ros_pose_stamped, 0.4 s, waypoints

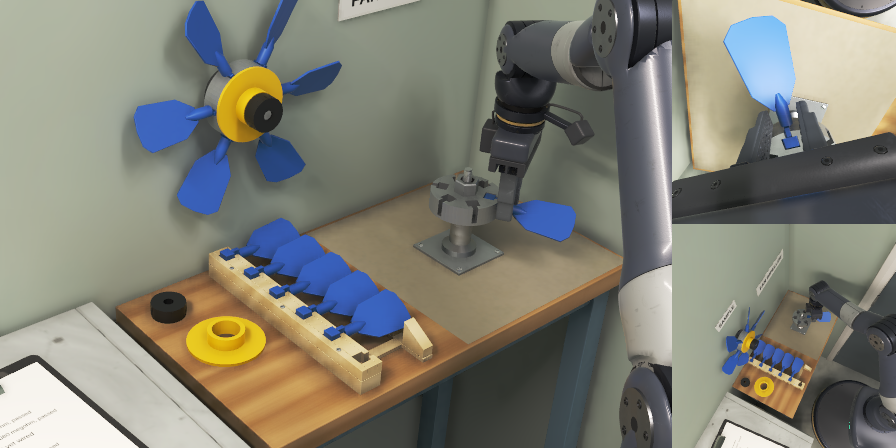R 471 -353 89, 0 -1 -100, -34 94 -1, 30. Base. Camera -160 814 831, 53 -67 -52, -76 -64 5
pose: {position: {x: 0.4712, y: -0.3528, z: 0.0895}, orientation: {x: 0.175, y: -0.985, z: 0.003, w: 0.001}}
gripper: {position: 0.0297}
base: {forward: 0.0000, left: 0.0000, turn_left: 0.000}

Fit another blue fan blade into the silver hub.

pose: {position: {x: 0.4726, y: -0.3231, z: 0.1224}, orientation: {x: 0.227, y: -0.974, z: 0.003, w: 0.001}}
